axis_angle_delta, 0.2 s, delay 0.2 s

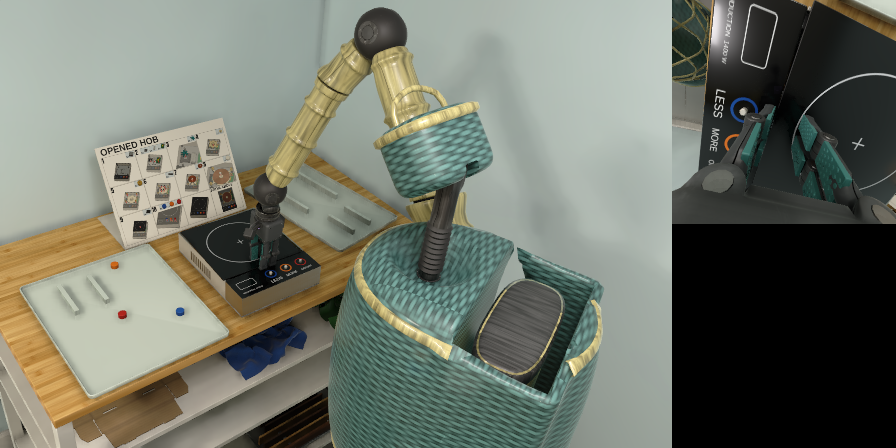R 600 -290 95, 7 -3 -100, 94 -35 8, 34. Base. Camera -215 926 1233, 37 -74 -57, -86 -50 10

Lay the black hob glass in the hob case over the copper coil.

position: 0.3 0.9 1.3; rotation: 0.01 -0.02 -1.00 7.0
base: 0.0 0.0 0.0
